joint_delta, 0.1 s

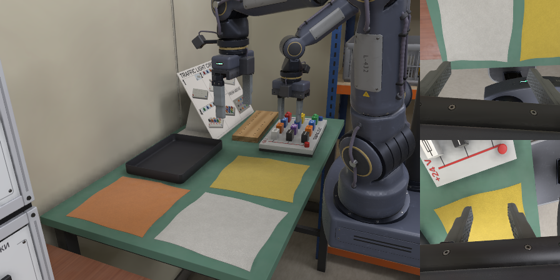R joints -11 10 0 123 -25 54 128, 341 -191 157, 0 0 -100, -98 19 0, 50. L joints -30 4 -13 100 -18 82 13, 370 194 301, -1 0 -100, -13 -99 0, 110. Torso joints 495. Base. Camera 35 970 550, 43 -83 -37, -89 -45 -4

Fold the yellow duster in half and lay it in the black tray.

R499525501494495484497503 L499520509526502460448492 B500500500
